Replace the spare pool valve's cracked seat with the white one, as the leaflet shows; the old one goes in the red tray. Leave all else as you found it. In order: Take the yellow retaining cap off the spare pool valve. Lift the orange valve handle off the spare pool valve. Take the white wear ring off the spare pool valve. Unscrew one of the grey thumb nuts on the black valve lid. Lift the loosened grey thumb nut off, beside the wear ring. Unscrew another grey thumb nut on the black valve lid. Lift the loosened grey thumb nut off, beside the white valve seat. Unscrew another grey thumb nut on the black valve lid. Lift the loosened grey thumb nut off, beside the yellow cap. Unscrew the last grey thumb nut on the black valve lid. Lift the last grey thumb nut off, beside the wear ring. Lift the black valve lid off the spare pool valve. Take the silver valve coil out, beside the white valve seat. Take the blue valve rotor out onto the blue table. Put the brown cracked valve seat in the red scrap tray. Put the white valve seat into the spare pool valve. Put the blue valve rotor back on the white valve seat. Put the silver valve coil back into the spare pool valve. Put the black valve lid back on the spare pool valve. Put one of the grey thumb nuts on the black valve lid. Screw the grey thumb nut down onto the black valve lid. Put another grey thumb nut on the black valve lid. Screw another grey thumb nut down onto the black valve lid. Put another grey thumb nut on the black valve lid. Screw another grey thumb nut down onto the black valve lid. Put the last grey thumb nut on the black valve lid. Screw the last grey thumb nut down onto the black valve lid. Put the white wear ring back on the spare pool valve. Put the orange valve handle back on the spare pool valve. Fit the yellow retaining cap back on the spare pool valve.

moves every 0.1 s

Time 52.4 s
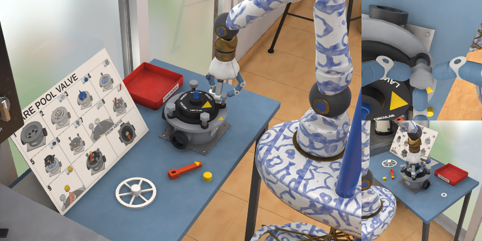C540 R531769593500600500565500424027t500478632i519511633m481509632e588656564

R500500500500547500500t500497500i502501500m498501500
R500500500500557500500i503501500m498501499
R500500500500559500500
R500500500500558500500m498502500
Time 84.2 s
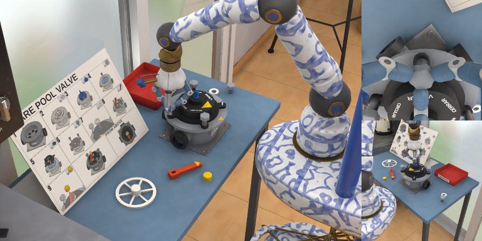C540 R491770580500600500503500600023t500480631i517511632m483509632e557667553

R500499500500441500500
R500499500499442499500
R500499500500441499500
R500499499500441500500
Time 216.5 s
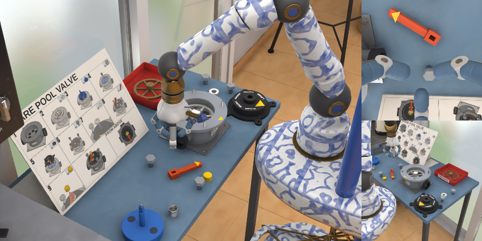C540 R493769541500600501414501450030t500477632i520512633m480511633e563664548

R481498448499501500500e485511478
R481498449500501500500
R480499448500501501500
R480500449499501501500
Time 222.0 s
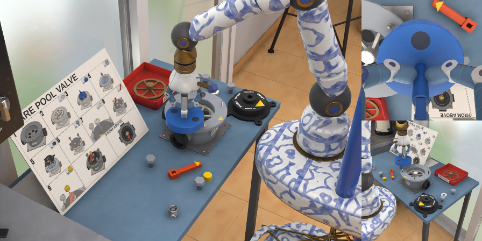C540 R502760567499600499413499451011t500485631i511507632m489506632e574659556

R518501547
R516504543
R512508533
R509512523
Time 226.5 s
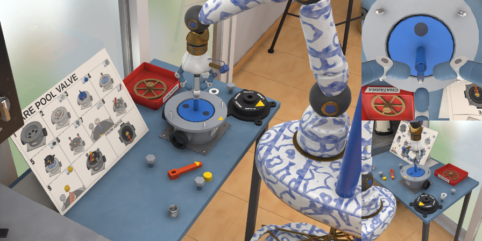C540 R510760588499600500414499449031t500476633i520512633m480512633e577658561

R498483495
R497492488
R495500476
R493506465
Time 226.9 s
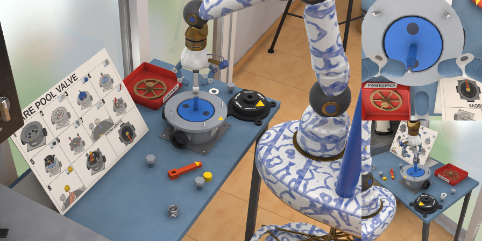C540 R509755583500600500414500449041t500472632i525514633m475514633e579657560

R491511456500501500500
R490514452
R490516451
R490517452
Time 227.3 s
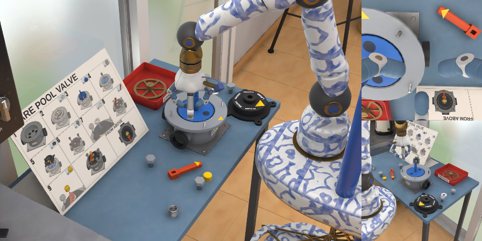C540 R505761562500600500414500449041t500472632i525514633m475514633e576658556

R490518453
R490519452
R490519452
R491519453
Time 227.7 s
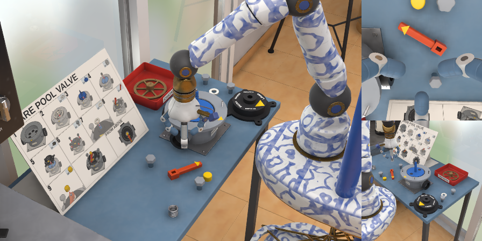C540 R501769541500600500414500450041t500472632i525514633m475514633e568661550

R491521453
R490521454
R490521454e480515476
R491522455
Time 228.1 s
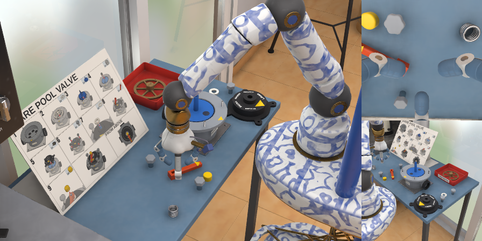C540 R498779521500600500414500450041t500472632i525514633m475514633e559667541

R491522457500500501500
R492521462
R495517472
R497513484
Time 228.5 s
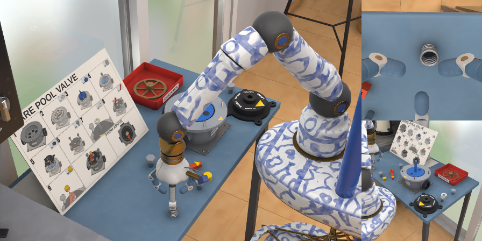C540 R495788504500600501414501450041t500472632i525514633m475514633e552674532

R498507493
hold
hold
R501499501
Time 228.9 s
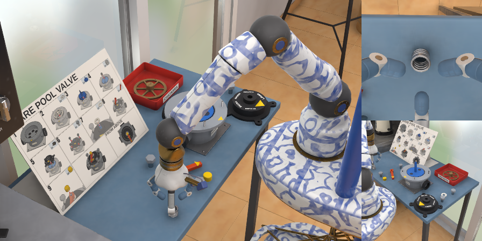C540 R494790502500600500414500450041t500472632i525514633m475514633e551675531

R501501501
R500507501
R500514501
R500519501
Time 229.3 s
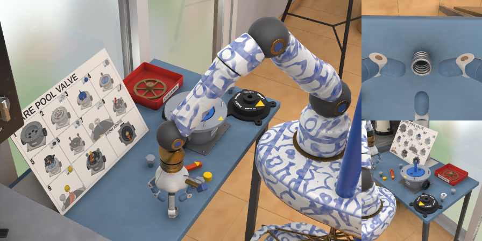C540 R494793503500600500414500450041t500472632i525514633m475514633e550677530

R500519501t500504500i497499499m503498499
R500516501t500506500i495497499m505497499
R500510500m505497500
R500505500t500503500i496498500m504498500
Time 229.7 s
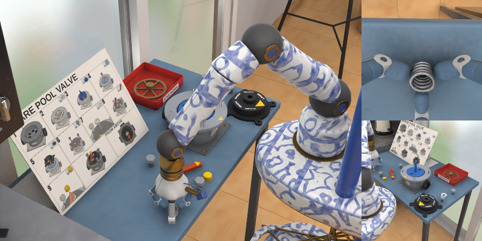C540 R494800503500600500414500450031t500477632i521512632m479512632e547680529

Rt500502500i496498500m504498500
Rt500502500i496498500m504498500
Rt500498500i501500500m504498500
Rm504498500
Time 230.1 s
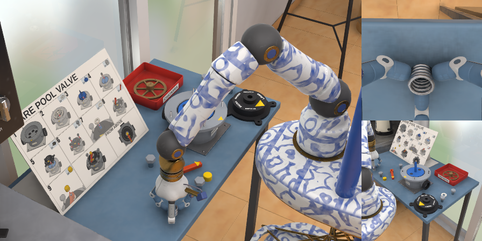C540 R494800503500600500414500450026t500478633i518511633m483510633e546680529

Rm502499500
Rt500503499i496498498m502499498
Rt500506498i493496497m504498497
Rt500503499i495498498m502499498
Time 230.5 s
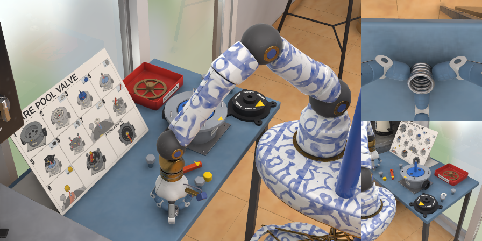C540 R494800503500600500414500450024t500478632i518511632m486509632e546680529

Rt500503499i496497499
Ri496497498m503498498
Rt500504498i495496497
Rm504498498
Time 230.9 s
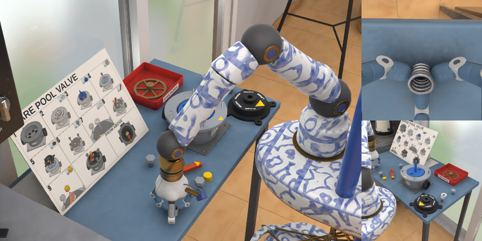C540 R494800503500600500414500450023t500478632i517511632m486508632e546680529

hold
hold
R500492501
R501484502i495496497
R502477509
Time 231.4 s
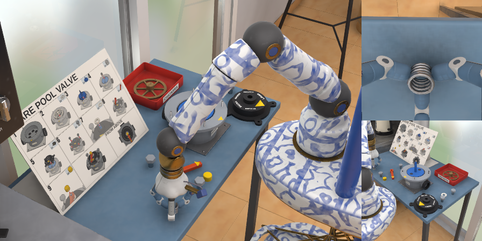C540 R494797503500600500414500450023t500478632i517511632m486508632e548678530

R503473517t500504498m504497498
R506470528i494496497
R508469537t500505497i494495496m504497497
R509470543500501499500m505497497
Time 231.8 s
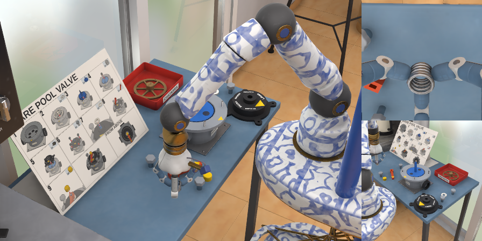C540 R496784515499600500414499450023t500478632i517511632m486508632e556670538

R509472545i494495496
R509474546
R509476547
R510478548
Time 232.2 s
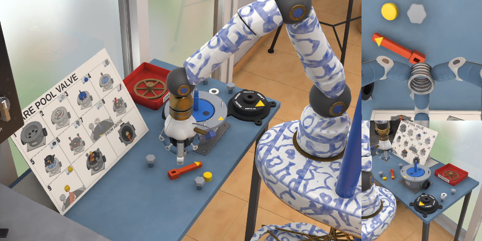C540 R500773535500600500413499450023t500478632i517511632m486508632e565663548

R510479547
R509479547
R510480549
R510481549
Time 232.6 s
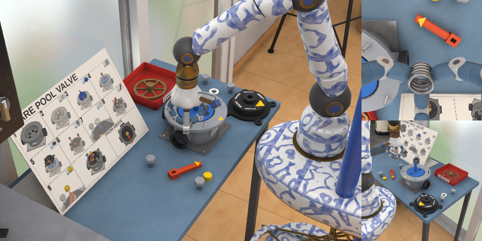C540 R504764556500600500413499450023t500478632i517511632m486508632e574659555

R509482549
R509483549
R509485549
R509489543
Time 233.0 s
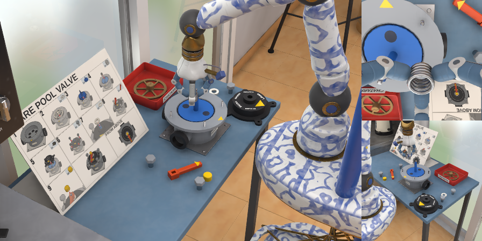C540 R507756578500600500413500450023t500478632i517511632m486508632e579658559

R507492536
R505498523
R502504512
R501508504
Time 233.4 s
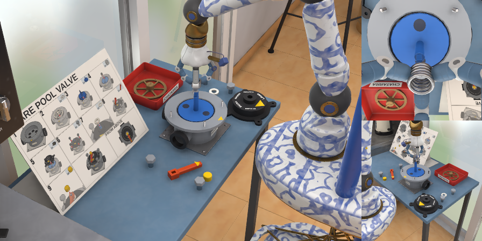C540 R509755589500600500413500450023t500478632i517511632m486508632e578658561

R500509501
R500506500
hold
hold
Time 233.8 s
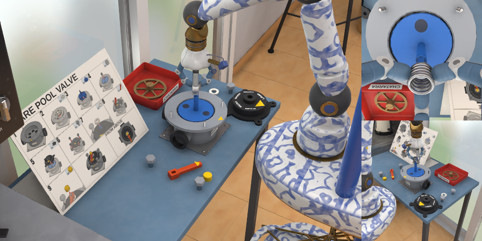C540 R510758589500600500413500450023t500478632i517511632m486508632e577658562

hold
R500508500
R500518500i494494496m504498498
R500529500
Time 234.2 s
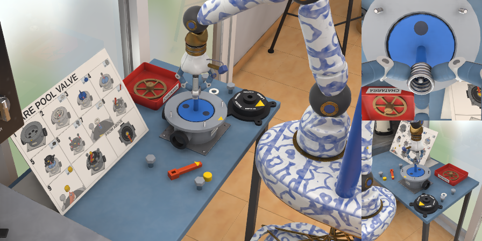C540 R509763589500600500413500450023t500478632i517510632m486508632e575659562

R500535500
R500531500e482506501
R501522500
R500513500
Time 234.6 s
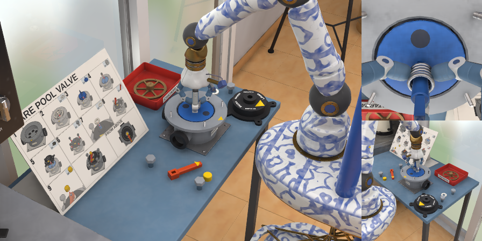C540 R510776589500600500413500450023t500478632i517510632m486508632e568661563

R500508500
R500504500
hold
hold
R500500500500499500500t500504498i495496497m503498499
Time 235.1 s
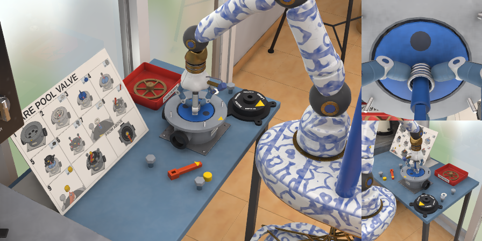C540 R510777589500600500413500450023t500478632i517510632m486508632e567662563

Rt500501499i498499499m501499499
R500500500500499500500t500499500i501500500m499500500
Rt500499500i501500500m499501500
Rt500498500i502501500m498501500
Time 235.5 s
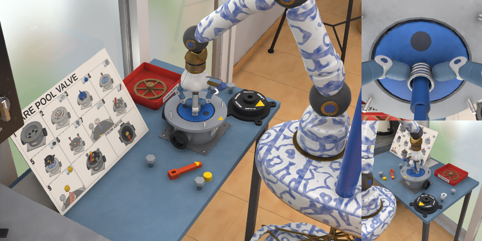C540 R510777589500600500414500449026t500477632i519511632m485509632e567662564

R500498500t500498500i502501500m498501500
R501490500t500495500i505503500m494504500
R501480500500501500500t500496500i504502500m493504500
R500466500t500498500
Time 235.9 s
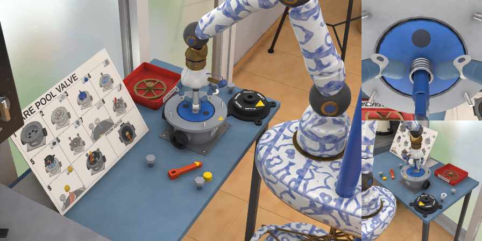C540 R510773589500600500414500450035t500472632i523513633m480512632e569661563

R500457500
R500461500t500496501i505503501m494504501
R501469501t500494502i506503502m494504502
R505480503t500495502m495503502
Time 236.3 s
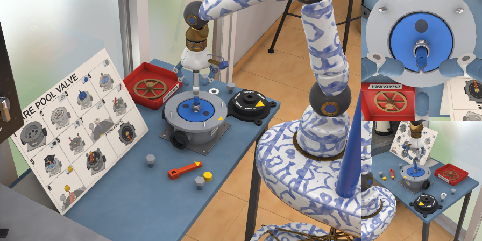C540 R510757589500600500414500450046t500469633i527516633m474516633e578658561

R511489507
R521500513
R530509519
R536516524499501500500
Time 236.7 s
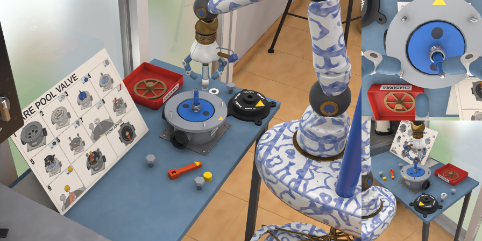C540 R518756595500600500413500450051t500466635i529517634m471517634e583656561

R539522525
R541526526
R541527526
R539528525
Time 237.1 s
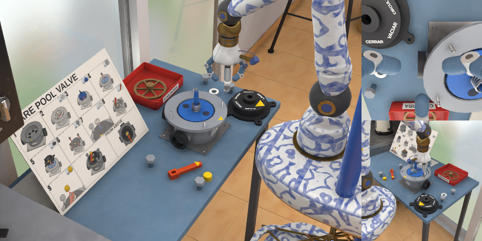C540 R535766606499600499413499451051t500466635i529517634m471517634e586656564

R539530524
R536529523
R533527521
R525522516
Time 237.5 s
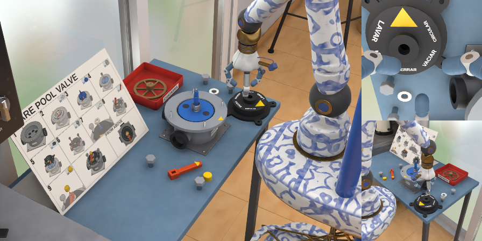C540 R551779617500600499413499451051t500466635i529517634m471517634e583658570

R515515510
R507508504
R502502501501501500500
hold
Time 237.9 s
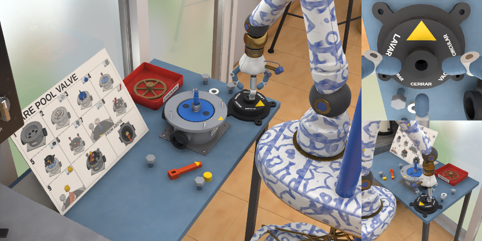C540 R555784620500600500413499451051t500466635i529517634m471517634e581659573

hold
R500506500
R500513501
R499517501
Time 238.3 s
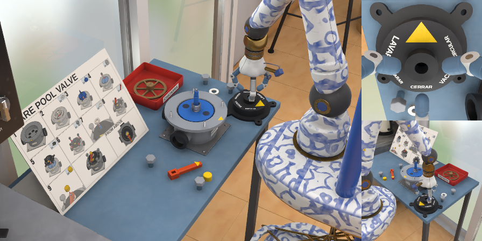C540 R555786620500600500413500451051t500466635i529517634m471517634e579660575

R499517500t500504498i498499498m502498498
R500513500t500506498i496498498m504497498
R500509500i496498499
Ri496498500m505498500
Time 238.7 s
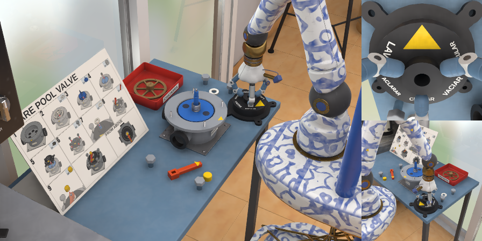C540 R555792620500600500413500451043t500471633i526515633m474515633e575662579

R500501500t500496501i499500500m504498500
Rm504498500
Rt500499500i496498498m503498498
Rt500506497i490494495m508496495
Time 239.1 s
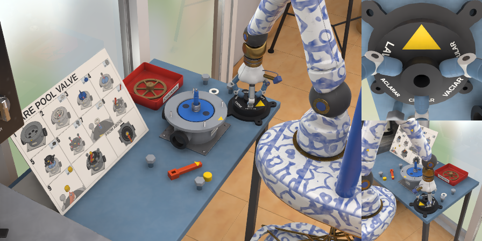C540 R555793620500600500413500451042t500468634i526515633m478513633e575662579

Rt500511495i485491491m512493492
R500500500t500511495i486492491m513493492
Rt500510496i487492492
R500498500m512494493
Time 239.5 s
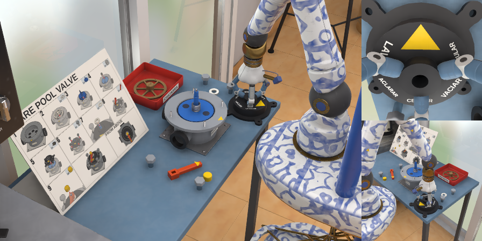C540 R555793620500600500413500451038t500470632i523514632m479512631e575662579

R500491500
R500482500
R499469499
R497457498
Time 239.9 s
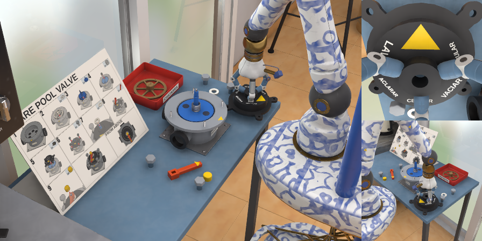C540 R555785620499600500413500451038t500470633i523514632m479512631e580659574

R493450495
R489449493
R483450490
R478453486
